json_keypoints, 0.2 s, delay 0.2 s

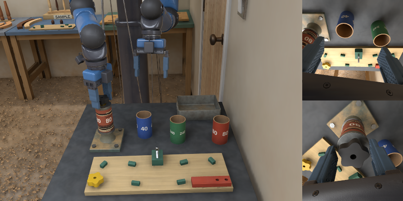R 615 -31 177, 0 0 -100, -90 44 0, 57. L 519 136 231, 25 -4 -97, 18 98 0, 94. Base. Camera 1460 193 640, -87 -6 -48, -4 100 -4
{"right": {"points": [615.3, -31.0, 297.1, 649.9, -48.0, 177.1, 581.0, -13.8, 177.1]}, "left": {"points": [490.0, 141.0, 346.9, 529.7, 192.1, 230.9, 509.2, 80.0, 230.5]}, "base": [0.0, 0.0, 0.000]}

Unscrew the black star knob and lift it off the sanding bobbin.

{"right": {"points": [615.0, -30.6, 297.5, 624.8, -67.8, 177.6, 605.7, 6.6, 177.5]}, "left": {"points": [490.2, 141.0, 346.8, 529.9, 192.1, 230.8, 509.4, 80.0, 230.4]}}
